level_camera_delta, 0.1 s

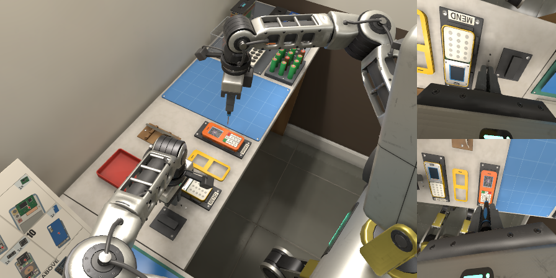R 75 592 577, 0 100 0, 16 0 99, 16. L -65 735 370, 0 100 0, -51 0 -86, 4. Base. Camera 759, 2 79 61, 100 -3 0

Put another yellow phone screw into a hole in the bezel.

R500500500500500500484 L500481516500500500503 B500500500
